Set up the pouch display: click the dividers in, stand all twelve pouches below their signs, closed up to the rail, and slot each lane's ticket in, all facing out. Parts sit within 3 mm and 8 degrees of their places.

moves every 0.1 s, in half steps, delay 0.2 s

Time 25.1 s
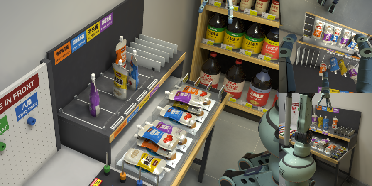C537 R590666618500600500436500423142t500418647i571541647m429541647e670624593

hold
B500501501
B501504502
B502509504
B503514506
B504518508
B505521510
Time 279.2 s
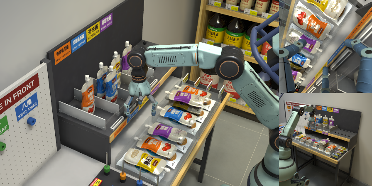C537 R512755556513599492412515545101t500441647i551529646m449529647e588682542

R552568461483506468500
R538550471488504476500
R523530482492502484500
R511514491
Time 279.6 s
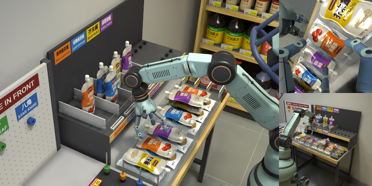C537 R526772546538590478422544544101t500441647i551529646m449529647e582689543

hold
R500500500500500500500
hold
R500502500
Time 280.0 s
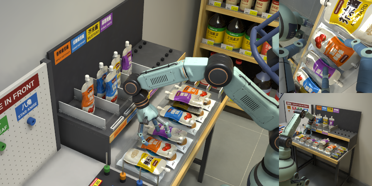C537 R529776544544586474426551543101t500441647i551529646m449529647e580691544

R501512498
R501526498
R500534500
R500534500
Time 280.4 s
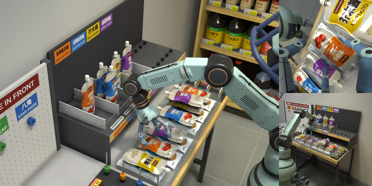C537 R529777543544586474426551543101t500441647i551529646m449529647e580691544

R500532500
R500528500
R502524501
R500520503
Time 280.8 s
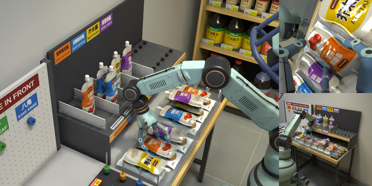C537 R529784543544586474426551543101t500441647i551529646m449529647e578694544

R500512503
R500504500
hold
Rt500502500i498499500m501499500
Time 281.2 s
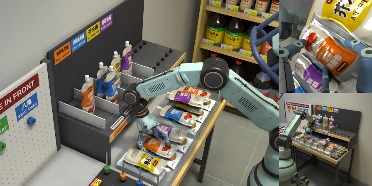C537 R529788544544586474426551543101t500441647i551529646m449529647e577696545

Rt500506500i494497500m506497500
R499500502t500505500i496498500m504498500
Ri496498500m504498500
R497502500t500501500i497498500m503498500
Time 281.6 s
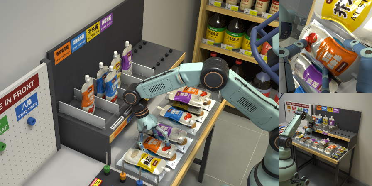C537 R529789544544586474426551543097t500443647i549528646m451528647e577696544

R497502500t500501500
R497502500t500502500i496498500m504497500
R498502503t500504500
Rt500505500i495498500m505498500
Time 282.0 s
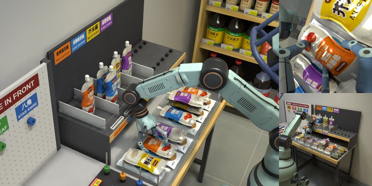C537 R529789544544586474426551543088t500447646i544525646m455526646e576696545

R499502502t500505500i496498500m504498500
R497502500t500505500i496498500m505498500
R497502500t500505500i496498500
R497502500t500505500i496498500m504498500
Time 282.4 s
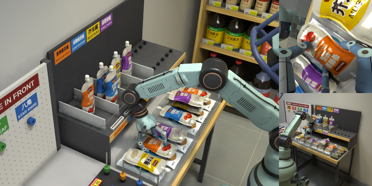C537 R528789544544586474426551543080t500451647i541524646m459523647e576697545

R496502502t500505500i496498500m504498500
Rt500505500i496498500m504498500
R498502503t500505500i496498500m505498500
R498502503t500501500i499500500m505498500
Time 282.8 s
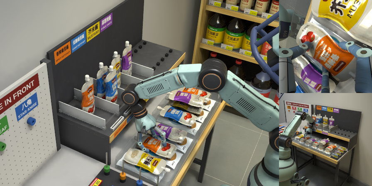C537 R528790544544586474426551543074t500454647i539522647m462522647e576698545

R496502502m505498500
R496502502m510495500
R497498500t500504499i496498499m504498499
R497492500t500507499i493497499m505497498
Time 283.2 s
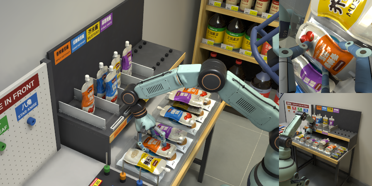C537 R527790545544586474426552543072t500453647i538521647m464520647e575698545

R498486499i492497499m504498498
R500480500t500506499m505498499
R504472498t500505499i493498499m506498499
R507466497t500504500m507498499
